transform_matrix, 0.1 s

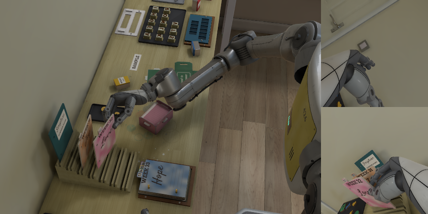R 631 -81 184, 16 95 -26, 99 -16 2, 0, tips 17 43 133, 26 57 133, 6 57 131, -11 43 72. L 486 331 371, 79 -60 12, -61 -79 -2, 104, tips 9 10 133, 25 -112 135, 6 -113 135, -11 -113 131. Base. Camera 360 665 1176, 10 -64 -76, -98 -17 1
right matrix: 0.017 0.987 0.160 0.631 0.257 -0.159 0.953 -0.081 0.966 0.025 -0.256 0.184; gripper: 0.000; thumb: 0.017 0.043 0.133; index: 0.026 0.057 0.133; middle: 0.006 0.057 0.131; ring: -0.011 0.043 0.072
left matrix: -0.108 -0.607 0.788 0.486 0.062 -0.795 -0.604 0.331 0.992 -0.016 0.124 0.371; gripper: 0.104; thumb: 0.009 0.010 0.133; index: 0.025 -0.112 0.135; middle: 0.006 -0.113 0.135; ring: -0.011 -0.113 0.131
base: 0.000 0.000 0.000

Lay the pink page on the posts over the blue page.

right matrix: 0.098 0.984 0.146 0.623 0.256 -0.167 0.952 -0.081 0.962 -0.056 -0.269 0.203; thumb: 0.024 0.077 0.115; index: 0.021 0.041 0.124; middle: 0.006 0.041 0.121
left matrix: -0.109 -0.606 0.788 0.486 0.062 -0.795 -0.604 0.331 0.992 -0.017 0.124 0.371
